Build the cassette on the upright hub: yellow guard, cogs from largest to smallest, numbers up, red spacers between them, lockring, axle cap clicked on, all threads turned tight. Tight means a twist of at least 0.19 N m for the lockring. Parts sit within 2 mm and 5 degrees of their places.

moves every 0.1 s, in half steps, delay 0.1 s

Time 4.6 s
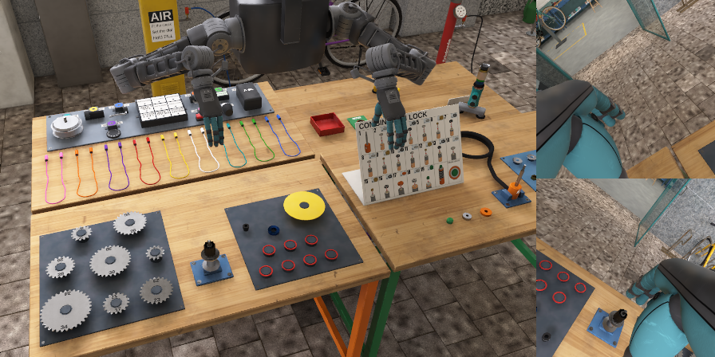C541 R458731571500600499531499405096t515488623i521606624m504606625r487607622e381723638 L585725558500600501469499595096t515512623i521394624m504394625r487393622e627716646

hold
Lm500502500
Li498500500m500519499r500511501
Li496500500m500544485r500542494
Li495500500m501554462r502563467
Lm502539457r503549448
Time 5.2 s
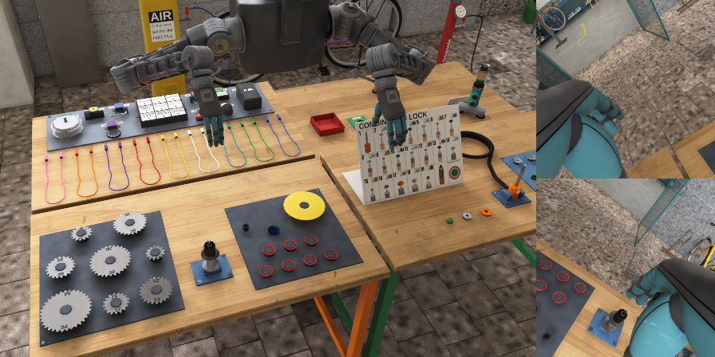C541 R458731571500600499531499405096t515488623i521606624m504606625r487607622e381723638 L585725558500600501469499595085t515512623i518395624m504430616r487425619e627716646

Li498500500m502516471r502521458
Lm501503489r501502478
Lm500501494
Lm500500495r500499496
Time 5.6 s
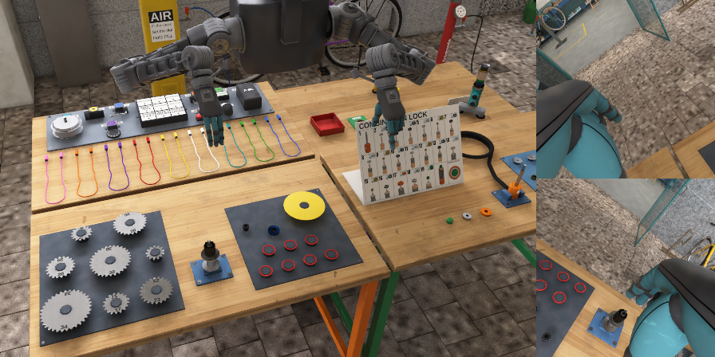C541 R458731571500600499531499405096t515488623i521606624m504606625r487607622e381723638 L585725558500600501469499595072t515512623i515395624m506456579r490460568e627716646

hold
Ri501500500r500489501
Ri502500500m501500500r500458494
Rm502500500r502437467
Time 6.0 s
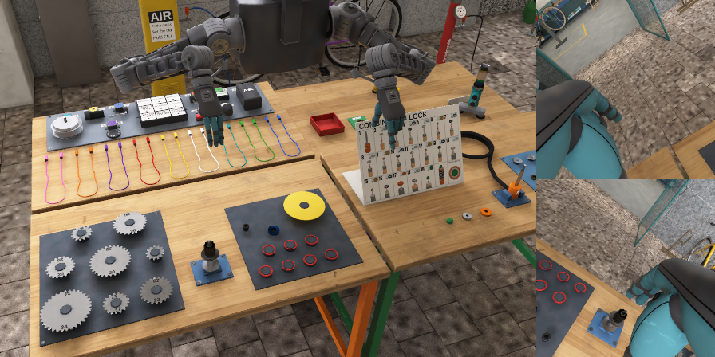C541 R458731571500600499531499405096t515488623i522605624m504606625r487598623e381723638 L585725558500600501469499595072t515512623i515394624m506456574r490460566e627716646

Rm502500500r503452448
Ri501500500
Rr501497481
Rr500499493
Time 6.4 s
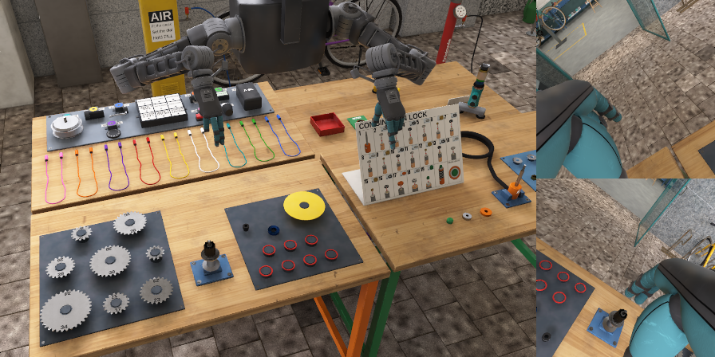C541 R458731571500600499531499405096t515488623i523605624m506606625r490540572e381723638 L585725558500600501469499595072t515512623i515394624m506456574r490460566e627716646

Rr500500495
Rr500501497e504510497
Re514528491
Re520540488
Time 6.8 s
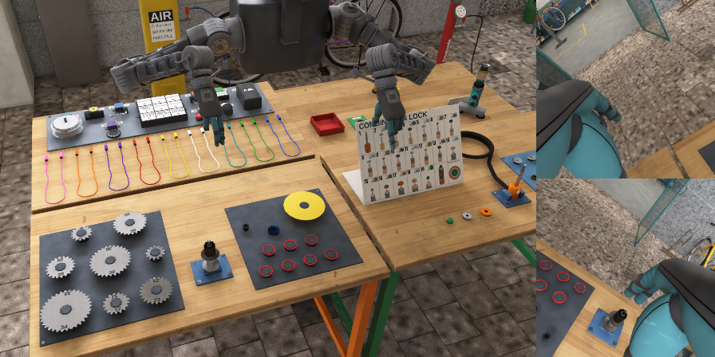C541 R458731571500600499531499405096t515488623i524605624m506606625r490540566e382725637 L585725558500600501469499595072t515512623i515394624m506456574r490460566e627716646

Re523544487
Re519532490
hold
hold
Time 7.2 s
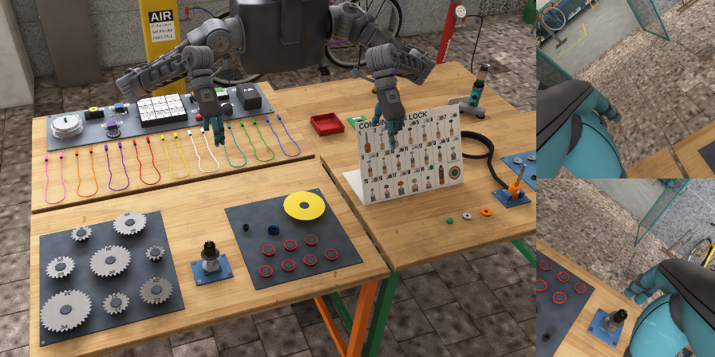C541 R458731571500600499531499405096t515488623i524605624m506606625r490540566e386732635 L585724558500600501469499595072t515512623i515394624m506456574r490460566e627716646

hold
R507508504499490506500t500509501i500488501m500491500 L515502515500498500500
R515516506496480512500t500512501i500485501m500488500 L532502533500496500500
R524526506495468518500t500514501i500487500m500488500 L553506553500492500500
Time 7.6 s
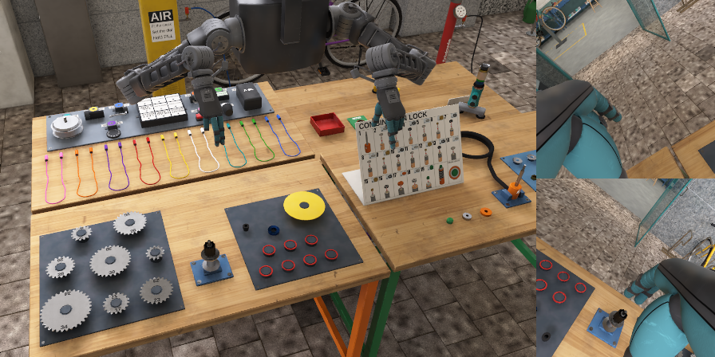C541 R459732571497600498535500406091t515493624i524597626m506601625r490540566e386731635 L586725560500600501468499595072t515512623i515394624m506456574r490460566e630717649

R531534505495458522500t500512500i500489500m500488500 L567506569500492500500
R538540504494448529500t500512500i500488500m500488500 L576508579500490500500
R545546505492442532500t500512500i500488500m500488500 L581508583500490500500
R546550506490438536500t500511500i500488500m500488500e505462464 L582508584500488500500e554494599
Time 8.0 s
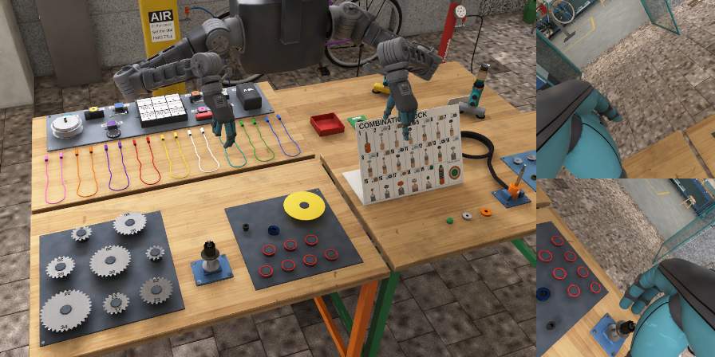C541 R466739572481598491563505422059t515509624i524581625m506585625r490540566e383721632 L601726575500600500462500592072t515512623i515394624m506456574r490460566e641719665

R549554510490436536500t500510500i500488500m500488500e527512458 L582508584500488500500
R554556513490434536500t500509500i500488500m500488500 L582508584502490501500
R552556516492434537500t500510500i500494500m500488500 L582508584502490501500
R548556521492434537500t500510500i500494500m500495500 L581506583500488500500
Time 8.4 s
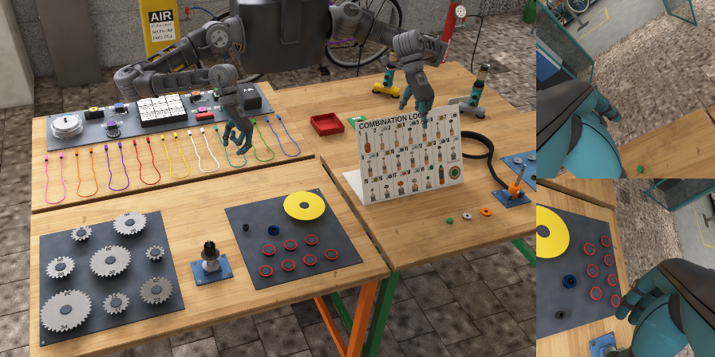C541 R475750573464589471588521457031t515522625i524566626m506569626r490540566e391727623 L618728592500600500455500589072t515512623i515394624m506456574r490460566e651716688

R548556525492434537500t500506500m500494500 L581506583500488500500
R546556529489434537500t500504500 L578508579500490500500
R544554528490434536500t500502499i500498499m500498499 L573508572500492500500
R541554530491432534500t501509497i499495498m500496498r500500498 L558506558500492500500
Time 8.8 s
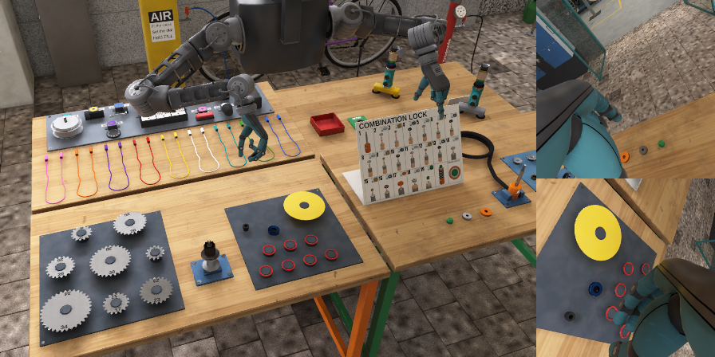C541 R485761577461575447589545498017t515530625i524562626m506562626r490540566e399736617 L634729609500600500448500585072t515512623i515394624m506456574r490460566e653704715

R539554529490432531500t500503499i500499499m500498499r500500499 L539502541
R536554530490430528500t500506499i500498500m500496499r500500498 L520502522
R533554531489430526500t501509498i499496500m500495499r500500497
R529554531490428524500t501510497i499495499
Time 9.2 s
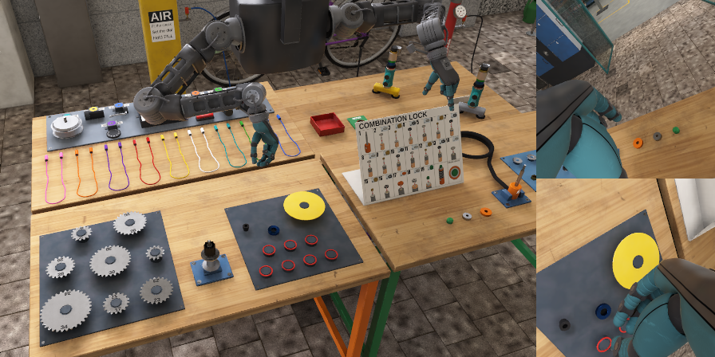C541 R494772582477563426569564534007t516537623i523558625m506558624r490540564e403740616 L641730616500600500446500584072t515512623i515394624m506456574r490460566e651696724

R526554532492428523500t499494502i501504501m500504502r500500502
R527554530492428523500
R529552527491428522500i501505501r500500503
R532552521490428524500
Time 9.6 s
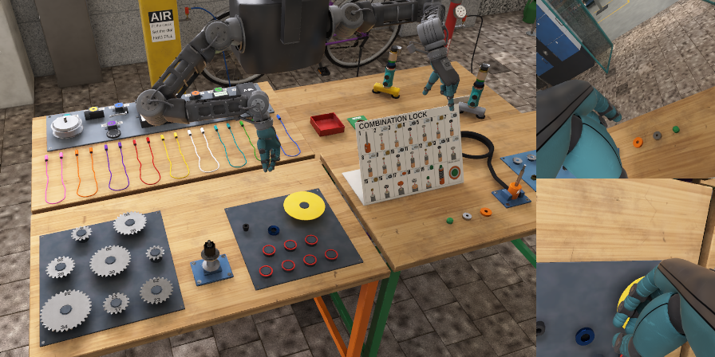C541 R501783588507557418532577556011t515534624i524561625m506560625r490540565e405741616 L641730616500600500446500584072t515512623i515394624m506456574r490460566e651696724

R534552518490430524500
R535550516491430522500
R533548515491432522500
R528542510492442520500
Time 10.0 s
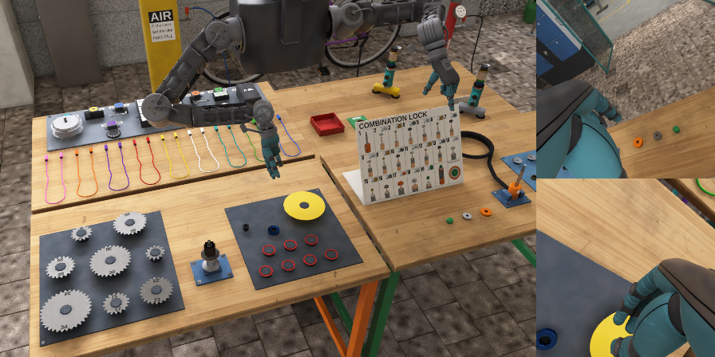C541 R509793592538554425490583555013t515533624i524561625m506561626r490540566e409743613 L641730616500600500446500584072t515512623i515394624m506456574r490460566e651696724

R525534509493450517500
R520526506496462512500
R513518505497472510500
R507510504
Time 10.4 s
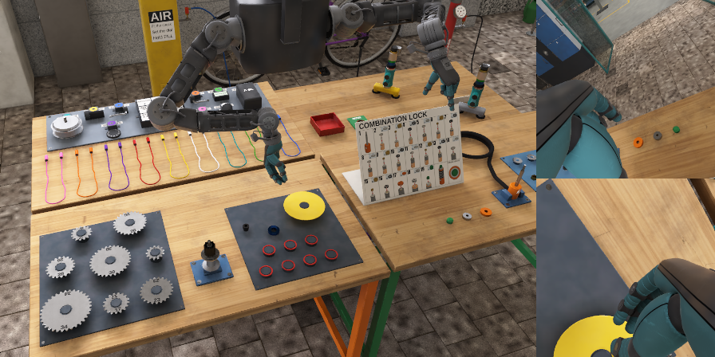C541 R515800594555557438464582544013t515533624i524561625m506561626r490540566e413744611 L641730616500600500446500584072t515512623i515394624m506456574r490460566e651696724

hold
R500500500500500500500
R500500500
R502502501
R504514502
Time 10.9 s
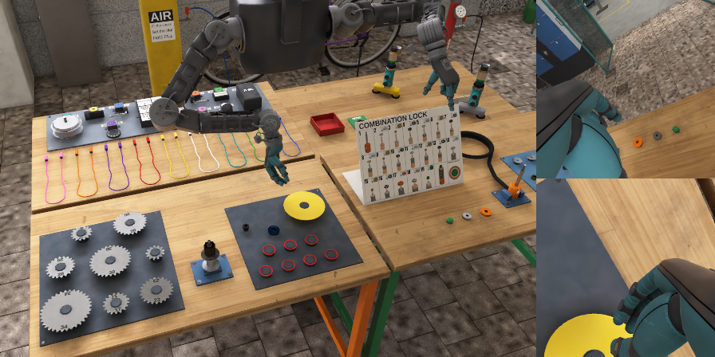C541 R515801595556557440461582541013t515533624i524561625m506561626r490540566e413744611 L641730616500600500446500584072t515512623i515394624m506456574r490460566e651696724

R506526501
R511538501
R511542501
R511546501
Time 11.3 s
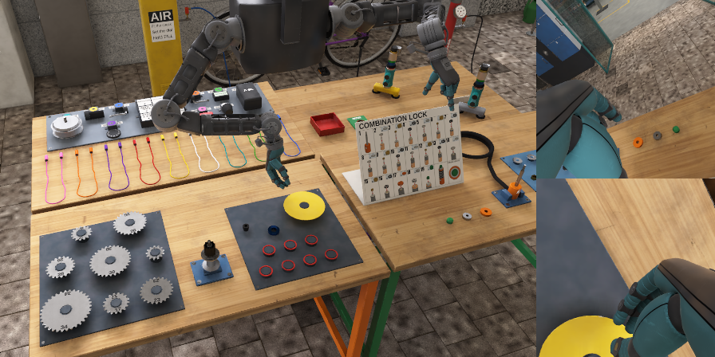C541 R517807595556557440461582542013t515533624i524561625m506561626r490540566e416747612 L641730616500600500446500584072t515512623i515394624m506456574r490460566e651696724

R512542499
R516534495503498499500
R517522489t500505500i500495500m500495500
R517512484500500500500
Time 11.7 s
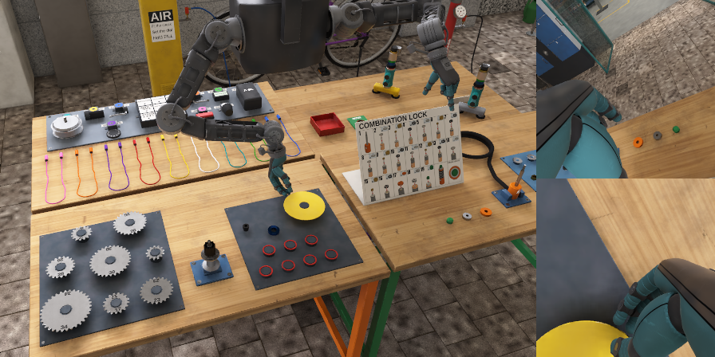C541 R520815594556558441461582542013t515533624i524561625m506561626r490540566e419750612 L641730616500600500446500584072t515512623i515394624m506456574r490460566e651696724

R516506483t500505500i500495500m500494500
R510502489t500505500i500502500m500494500
Rt500504500m500494500
Rt500502499i499498499m500498498
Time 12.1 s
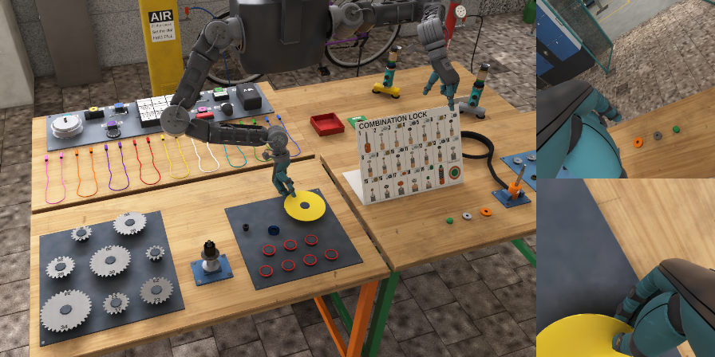C541 R522816591556557441461582542002t515539625i524558625m506554626r490540566e421751611 L641730616500600500446500584072t515512623i515394624m506456574r490460566e651696724

Rt501506497i499493499m500497497r500500498
Rt501512495i499492498m500495496r500500497
Rr500500497
R499498502494500495500m499494497r500500497
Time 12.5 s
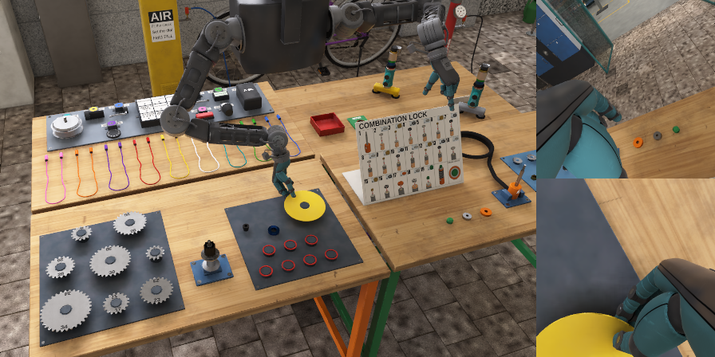C541 R522816591556557440461582542000t515540624i524555625m507554625r490540564e421750611 L641730616500600500446500584072t515512623i515394624m506456574r490460566e651696724

R499494502488500489500r500500497
R499490502483500484500r500500497
R500486500481500481500r500500497
R501484498479500480500
